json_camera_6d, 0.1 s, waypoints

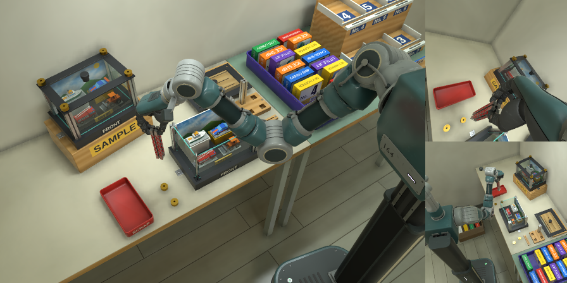R -159 -32 1062, 0 63 77, -96 -21 18, 15, tips 15 31 124, 23 60 126, 6 61 125, -11 43 56, -22 42 51. Base. Camera 1130, 0 -63 -78
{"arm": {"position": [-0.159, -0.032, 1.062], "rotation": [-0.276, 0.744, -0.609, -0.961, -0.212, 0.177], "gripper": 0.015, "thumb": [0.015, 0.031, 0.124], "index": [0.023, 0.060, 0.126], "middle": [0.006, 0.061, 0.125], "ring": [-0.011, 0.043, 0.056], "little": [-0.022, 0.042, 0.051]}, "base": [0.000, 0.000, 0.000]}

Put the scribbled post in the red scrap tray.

{"arm": {"position": [-0.244, -0.007, 1.047], "rotation": [0.296, 0.744, -0.599, -0.955, 0.224, -0.194], "gripper": 0.000, "thumb": [0.017, 0.046, 0.119], "index": [0.023, 0.052, 0.123], "middle": [0.006, 0.054, 0.122], "ring": [-0.011, 0.043, 0.056], "little": [-0.022, 0.042, 0.051]}, "base": [0.000, 0.000, 0.000]}
